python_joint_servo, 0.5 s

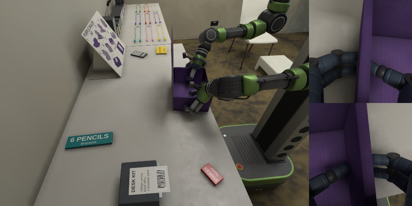R joints -8 -4 94 37 -59 89, 537 -116 22, 42 -7 -91, -19 -98 -1, 30, tips 0 -24 128, 12 22 130, -12 23 129. L joints -2 1 84 51 -65 55, 586 112 22, 59 -11 -80, -17 -99 1, 5, tips 0 11 128, 12 -11 130, -12 -11 130. Torso joints 748. Base. Camera 754 655 571, -4 -73 -68, -100 8 -3
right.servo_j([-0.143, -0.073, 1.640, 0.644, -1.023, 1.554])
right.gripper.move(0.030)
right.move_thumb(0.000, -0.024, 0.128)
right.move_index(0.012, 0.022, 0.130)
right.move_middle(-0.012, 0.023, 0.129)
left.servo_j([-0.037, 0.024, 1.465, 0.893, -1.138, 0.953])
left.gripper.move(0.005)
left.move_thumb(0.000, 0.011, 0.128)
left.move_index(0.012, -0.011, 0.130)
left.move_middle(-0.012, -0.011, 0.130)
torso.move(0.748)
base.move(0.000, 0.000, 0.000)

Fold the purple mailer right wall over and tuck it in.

right.servo_j([-0.076, -0.089, 1.636, 0.794, -1.032, 1.456])
right.gripper.move(0.007)
right.move_thumb(0.000, -0.015, 0.125)
right.move_index(0.012, 0.016, 0.128)
right.move_middle(-0.012, 0.017, 0.129)
left.servo_j([-0.035, 0.023, 1.458, 0.899, -1.132, 0.940])
left.gripper.move(0.000)
left.move_thumb(0.000, 0.005, 0.125)
left.move_index(0.012, -0.005, 0.128)
left.move_middle(-0.012, -0.006, 0.128)
